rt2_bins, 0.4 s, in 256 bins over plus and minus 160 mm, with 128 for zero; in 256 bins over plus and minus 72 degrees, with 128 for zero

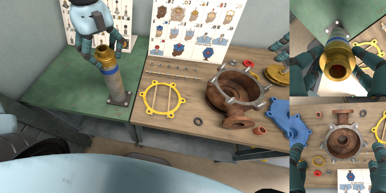R 402 -300 1120, 0 0 -100, 0 100 0, 112, tips 19 -66 131, 19 66 131, -19 66 131, -19 -66 131. L 371 185 1061, 0 0 -100, 79 -62 0, 47, tips 19 31 131, 19 -32 131, -19 -31 131, -19 31 131. Base. Camera 121 14 1288, 52 11 -85, 21 -98 0

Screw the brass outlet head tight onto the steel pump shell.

0 128 128 128 128 128 128 0 128 128 128 128 128 128 128 128 128 128 128 128 127 128 157 128 128 128 100 127 137 128 128 120 128 128 120 128 128 136 128 128 128 128
